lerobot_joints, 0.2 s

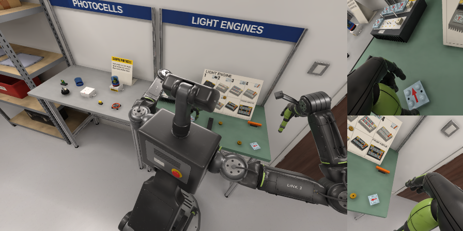R joints 119 78 -72 118 93 -99 41, 374 -340 347, 0 1 -100, 100 0 0, 96, tips 15 -12 123, 21 106 124, 4 106 125, -13 107 122, -28 104 102. L joints 97 19 -112 99 77 -102 153, 465 132 46, -1 0 -100, -30 -96 0, 41, tips 15 -8 124, 15 -85 125, 6 -44 74, -10 -40 66, -21 -39 59. Torso joints 418. Base. Camera -341 -174 870, 62 35 -70, 54 -84 5
{"right_j1.pos": 119.2, "right_j2.pos": 78.0, "right_j3.pos": -72.5, "right_j4.pos": 118.2, "right_j5.pos": 93.5, "right_j6.pos": -99.2, "right_j7.pos": 40.6, "right_grip.pos": 100, "right_thumb_x.pos": 15.0, "right_thumb_y.pos": -12.0, "right_thumb_z.pos": 123.1, "right_index_x.pos": 21.1, "right_index_y.pos": 105.6, "right_index_z.pos": 124.2, "right_middle_x.pos": 4.0, "right_middle_y.pos": 106.3, "right_middle_z.pos": 125.3, "right_ring_x.pos": -12.5, "right_ring_y.pos": 106.7, "right_ring_z.pos": 121.6, "right_little_x.pos": -28.1, "right_little_y.pos": 104.4, "right_little_z.pos": 102.2, "left_j1.pos": 96.7, "left_j2.pos": 18.7, "left_j3.pos": -112.3, "left_j4.pos": 99.1, "left_j5.pos": 76.5, "left_j6.pos": -102.0, "left_j7.pos": 152.6, "left_grip.pos": 43, "left_thumb_x.pos": 14.9, "left_thumb_y.pos": -8.1, "left_thumb_z.pos": 124.2, "left_index_x.pos": 15.3, "left_index_y.pos": -85.2, "left_index_z.pos": 125.3, "left_middle_x.pos": 6.2, "left_middle_y.pos": -43.9, "left_middle_z.pos": 73.8, "left_ring_x.pos": -9.7, "left_ring_y.pos": -40.1, "left_ring_z.pos": 66.1, "left_little_x.pos": -21.1, "left_little_y.pos": -38.6, "left_little_z.pos": 59.1, "t1.pos": 418.2, "forward.pos": 0.0, "left.pos": 0.0, "turn_left.pos": 0.0}

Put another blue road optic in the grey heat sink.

{"right_j1.pos": 119.2, "right_j2.pos": 78.0, "right_j3.pos": -72.5, "right_j4.pos": 118.2, "right_j5.pos": 93.5, "right_j6.pos": -99.2, "right_j7.pos": 40.6, "right_grip.pos": 100, "right_thumb_x.pos": 14.9, "right_thumb_y.pos": -12.0, "right_thumb_z.pos": 123.1, "right_index_x.pos": 21.1, "right_index_y.pos": 105.6, "right_index_z.pos": 124.3, "right_middle_x.pos": 3.9, "right_middle_y.pos": 106.3, "right_middle_z.pos": 125.3, "right_ring_x.pos": -12.6, "right_ring_y.pos": 106.7, "right_ring_z.pos": 121.6, "right_little_x.pos": -28.2, "right_little_y.pos": 104.3, "right_little_z.pos": 102.2, "left_j1.pos": 94.7, "left_j2.pos": 18.2, "left_j3.pos": -113.5, "left_j4.pos": 98.5, "left_j5.pos": 74.0, "left_j6.pos": -100.6, "left_j7.pos": 153.0, "left_grip.pos": 43, "left_thumb_x.pos": 14.8, "left_thumb_y.pos": -8.2, "left_thumb_z.pos": 124.2, "left_index_x.pos": 15.4, "left_index_y.pos": -85.2, "left_index_z.pos": 125.3, "left_middle_x.pos": 6.2, "left_middle_y.pos": -43.9, "left_middle_z.pos": 73.9, "left_ring_x.pos": -9.8, "left_ring_y.pos": -40.0, "left_ring_z.pos": 65.7, "left_little_x.pos": -20.6, "left_little_y.pos": -38.0, "left_little_z.pos": 58.4, "t1.pos": 418.2, "forward.pos": -0.2, "left.pos": -0.1, "turn_left.pos": 0.0}
